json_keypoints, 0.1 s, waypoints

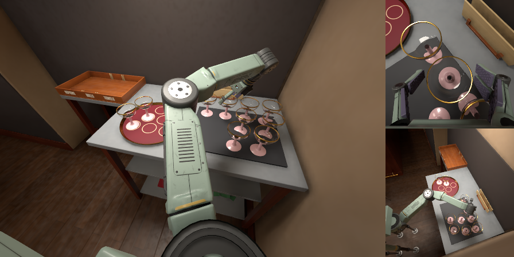R 886 65 118, 26 43 -86, 86 -51 0, 102. Camera 233 27 508, 68 24 -69, 33 -94 0
{"arm": {"points": [854.5, 12.6, 222.0, 833.1, 95.9, 118.4, 938.0, 33.3, 118.4]}}

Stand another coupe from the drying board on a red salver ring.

{"arm": {"points": [854.8, 12.4, 215.0, 833.5, 95.7, 111.3, 938.4, 33.0, 111.4]}}
